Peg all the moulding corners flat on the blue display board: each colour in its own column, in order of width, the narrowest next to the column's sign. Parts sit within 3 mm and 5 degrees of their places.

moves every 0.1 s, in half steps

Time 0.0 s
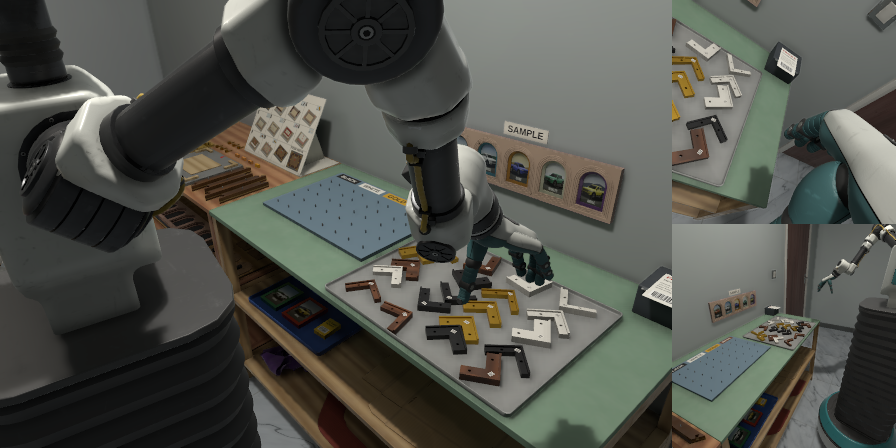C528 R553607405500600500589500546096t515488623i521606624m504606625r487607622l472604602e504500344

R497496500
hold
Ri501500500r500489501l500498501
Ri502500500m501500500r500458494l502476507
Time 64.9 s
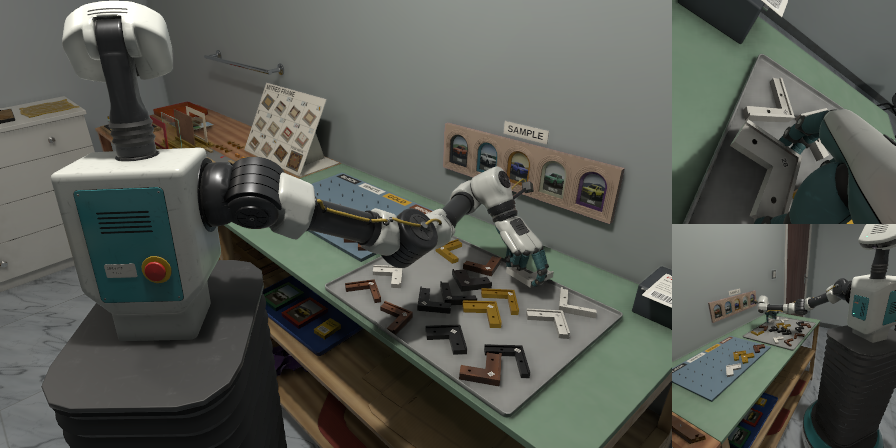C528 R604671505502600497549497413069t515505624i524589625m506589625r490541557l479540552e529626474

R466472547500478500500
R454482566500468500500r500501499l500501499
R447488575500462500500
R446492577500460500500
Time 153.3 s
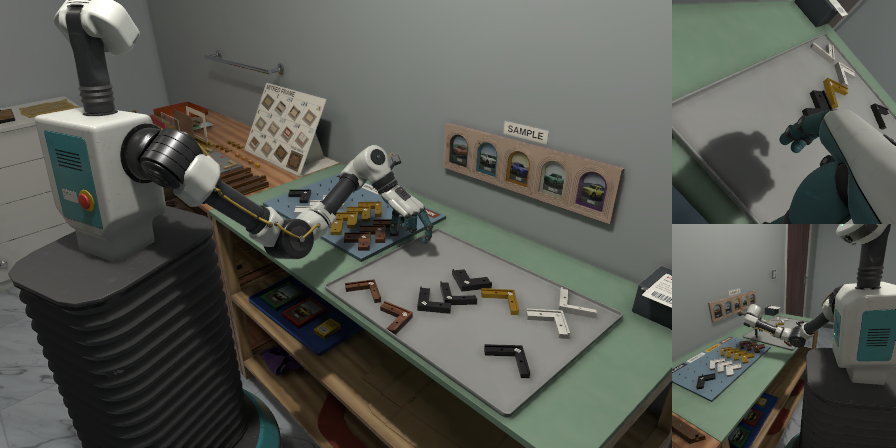C528 R545668547501600498580497440083t515498625i524596626m506596625r490540566l479539559e464647518

B503491427
B502492433
B502493442
B502494450
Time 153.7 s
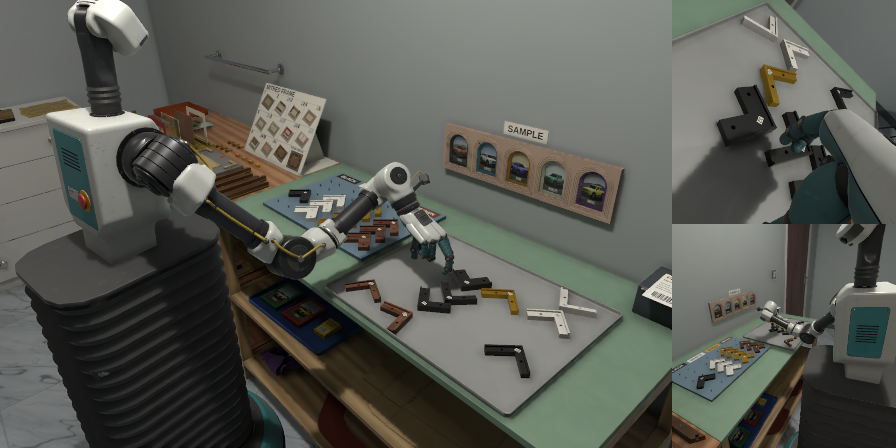C528 R551668513501600498567497426083t515498625i524596626m506596625r490540566l479539559e466647498

B502496461
B501497473
B501498485
hold
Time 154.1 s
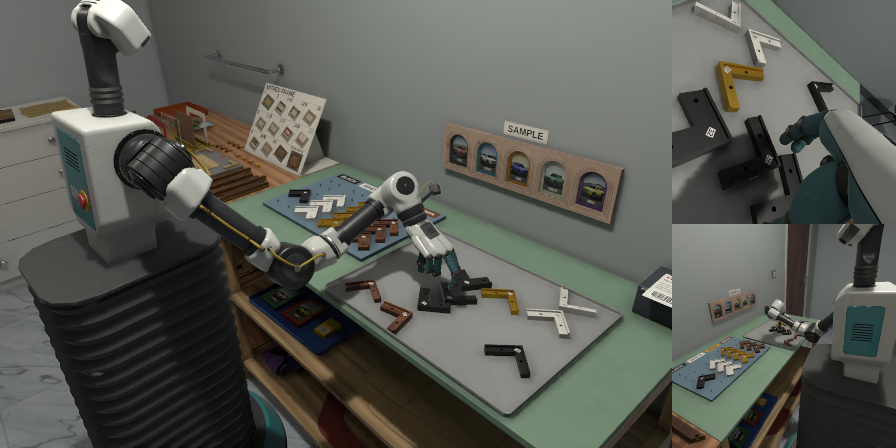C528 R552668500501600497562497422083t515498625i524596626m506596625r490540566l479539559e466647489

hold
hold
hold
hold
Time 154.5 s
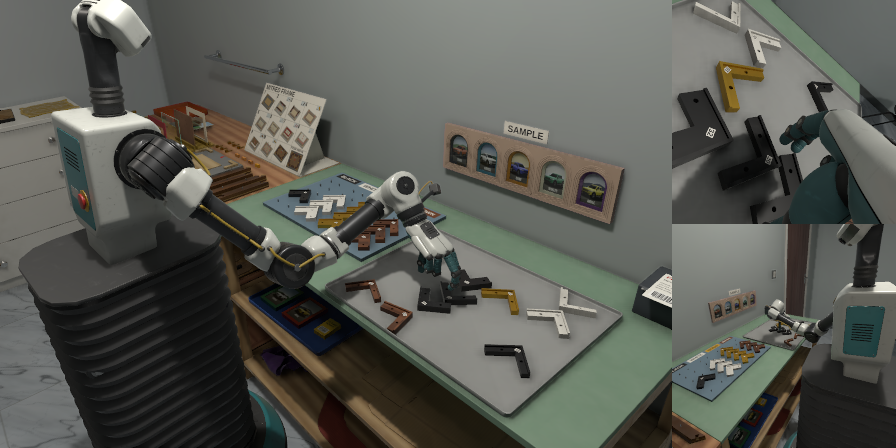C528 R552668501501600497562497422083t515498625i524596626m506596625r490540566l479539559e466647489

R481496485500496500500
R462496471500490500500
R438496455501486498500
R425496450501482498500
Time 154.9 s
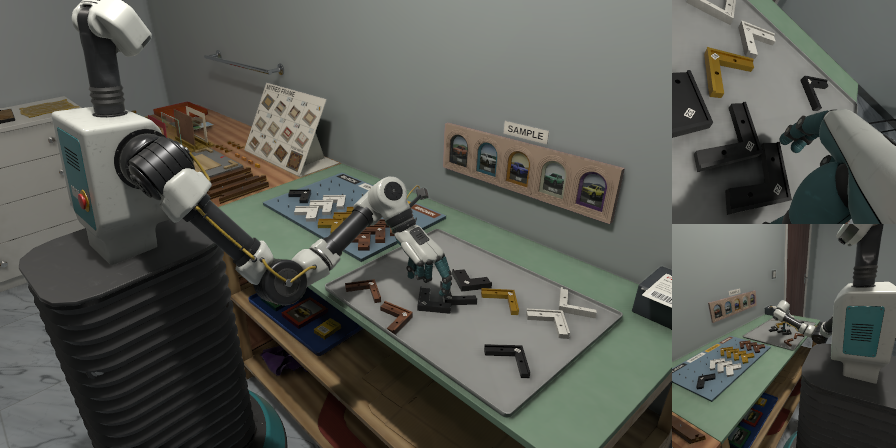C528 R543668494502600498567497426083t515498625i524596626m506596625r490540566l479539559e462650479

R415496450500480500500
R413498459500480500500
R422504470500484500500
R438510483500488500500
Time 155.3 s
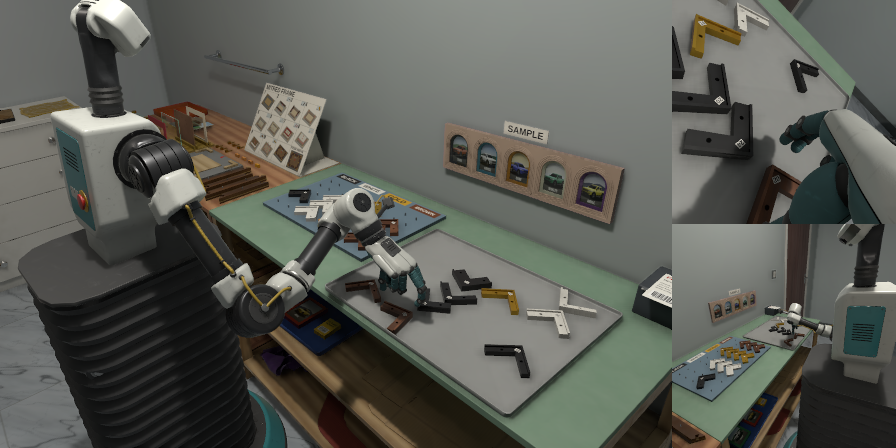C528 R527669486503600498576496435083t515498625i524596626m506596625r490540566l479539559e452650454

R465510493
R486508499
hold
hold
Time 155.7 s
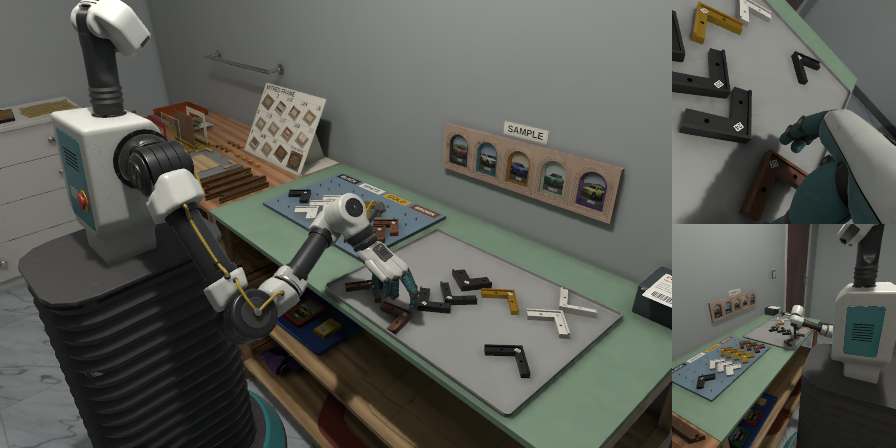C528 R525671486503600498577497437083t515498625i524596626m506596625r490540566l479539559e449649448

hold
hold
R502504494502498501500
R504510488
R501514488
